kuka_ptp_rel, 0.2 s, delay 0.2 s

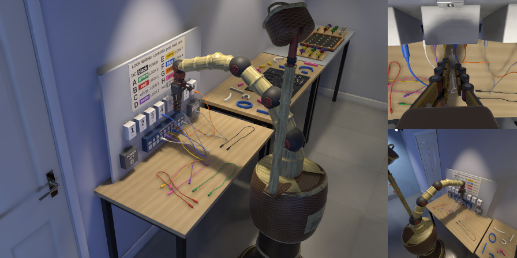R joints -9 34 16 61 0 66 -8, 765 117 275, 5 1 -100, 29 -96 1, 10. Torso joints 239. Base. Camera -832 1452 1453, 62 -57 -54, -67 -74 1

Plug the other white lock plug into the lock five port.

PTP_REL {A1 0.02, A2 0.96, A3 -0.52, A4 -1.09, A5 0.01, A6 0.67, A7 -0.03}
GRIP(0.0)
